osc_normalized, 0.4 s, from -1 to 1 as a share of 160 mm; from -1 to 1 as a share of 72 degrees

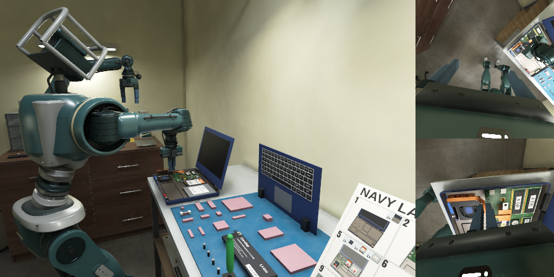R 524 -8 51, 1 1 -100, 93 -37 0, 7. L 472 250 406, 0 0 -100, 0 -100 0, 110. Base. Camera -335 -930 490, 77 60 -21, 62 -79 -1

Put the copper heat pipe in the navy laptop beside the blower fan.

[0.008, 0.002, -0.084, 0.000, 0.000, 0.007, 1.00, 0.000, 0.000, 0.000, 0.000, 0.000, 0.000, -1.00, 0.000, 0.000, 0.000]
